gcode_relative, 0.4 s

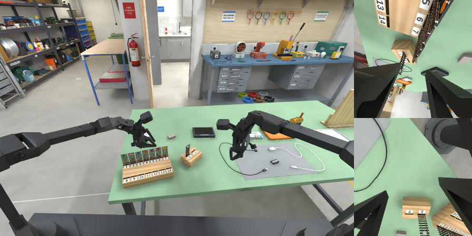R 362 -235 174, 5 18 -98, -92 40 2, 66. L 429 123 165, 20 -67 -72, 95 32 -4, 33. Camera -119 2 685, 83 2 -56, 2 -100 0

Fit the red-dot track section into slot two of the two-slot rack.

T1 G91 G1 X0.1 Y-0.3 Z-0.3
T2 G91 G1 X8.0 Y-3.6 Z-3.6 A-2.6 B-1.9 C-3.0 S32.8
